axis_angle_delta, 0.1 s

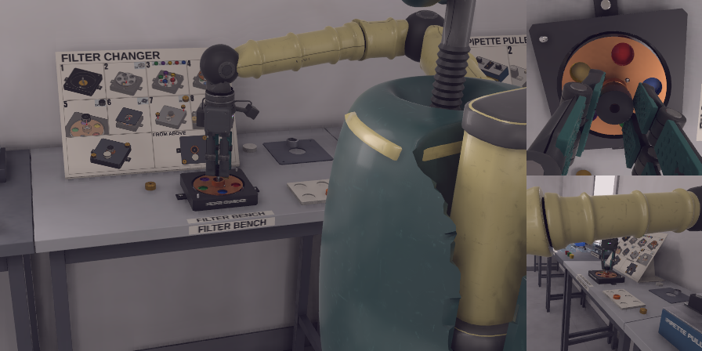R 654 36 73, 0 0 -100, -80 60 0, 29. Base. Camera -641 756 717, 76 -50 -41, -53 -85 4

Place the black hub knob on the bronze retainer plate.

position: 0.1 0.1 -0.3; gripper: 2.1
base: 0.0 0.0 0.0
